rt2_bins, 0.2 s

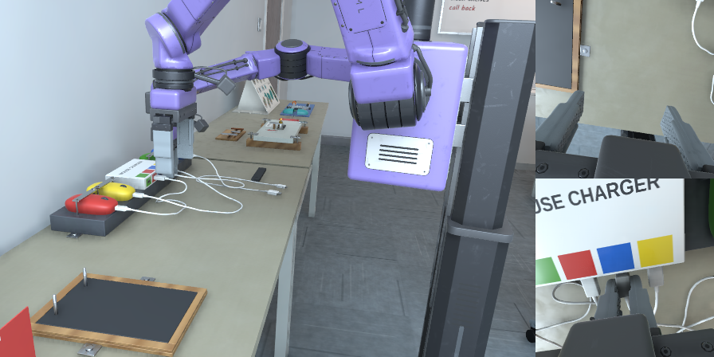R 606 -42 56, 2 1 -100, 15 -99 0, 15. L 414 274 192, 0 0 -100, 15 -99 0, 92. Base. Camera 22 977 413, 29 -91 -30, -95 -31 4

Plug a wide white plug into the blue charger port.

0 134 129 128 128 128 128 254 128 128 128 128 128 128 5 128 128 128
